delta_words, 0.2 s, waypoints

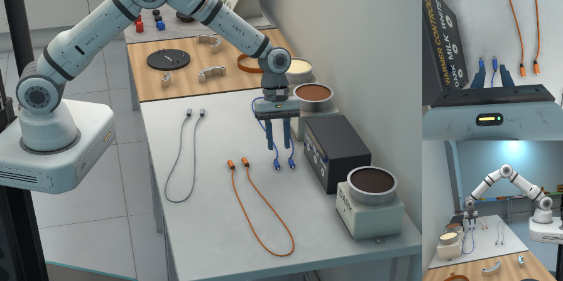R 148 1009 1565, 4 94 -34, -99 0 -13, 33. Base. Camera 1074, -2 54 84, 100 3 0

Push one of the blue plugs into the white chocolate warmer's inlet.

R left 4 down 27 near 6 B499500500
